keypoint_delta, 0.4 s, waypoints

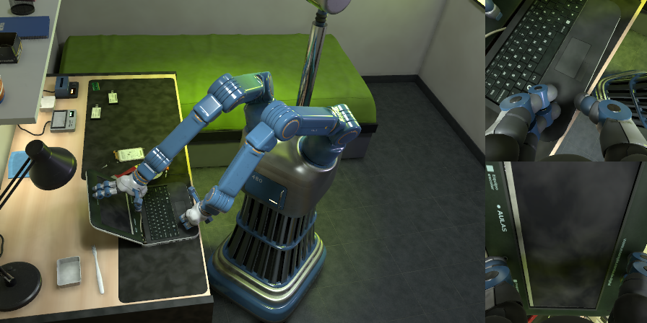R -312 1221 1119, -62 76 -18, -73 -65 -21, 115, tips 0 -84 107, 15 84 109, -15 84 109. L -58 1275 1115, -40 84 36, 69 2 73, 19, tips 0 22 116, 15 -20 117, -12 -18 116. Camera 1324, 6 67 74, 100 -9 0

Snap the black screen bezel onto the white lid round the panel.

R492502497t500500500i500500500m500500500 L500506502504499506498500499t500500500i500500500m493493504
